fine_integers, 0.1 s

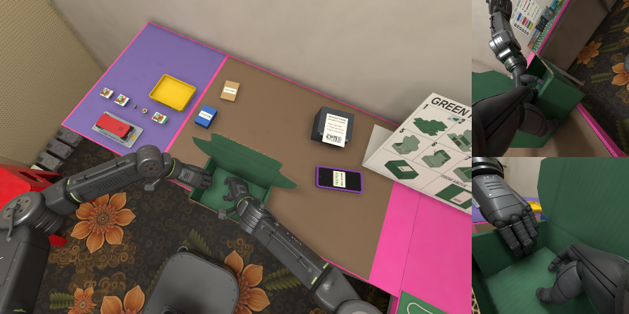R 538 27 817, -15 41 -90, 94 35 0, 22, tips 14 15 104, 13 63 105, 5 36 62, -9 33 55, -18 33 50. L 530 120 830, 25 -10 -96, 6 99 -8, 16, tips 13 -37 102, 18 -66 105, 3 -66 105, -11 -65 102, -23 -64 92. Base. Camera 430 -39 1556, 30 10 -95, 39 -92 2
53767,2651,81681,-15689,-22498,-3636,2184,1358,1544,10437,1281,6331,10507,527,3646,6247,-859,3337,5529,-1810,3295,4999,52986,11965,82973,730,28779,-1338,1631,1289,-3734,10246,1763,-6642,10521,327,-6609,10516,-1069,-6469,10208,-2287,-6386,9176,0,0,0

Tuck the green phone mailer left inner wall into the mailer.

53675,2696,80808,-15682,-22546,-3595,2354,645,1480,10426,1264,6554,10540,522,3660,6194,-867,3351,5498,-1788,3297,5025,53031,12119,83214,701,28776,-1434,42,1487,-5884,9061,1762,-5075,10220,326,-5836,10219,-1038,-6054,10192,-2294,-6312,9176,7,6,6
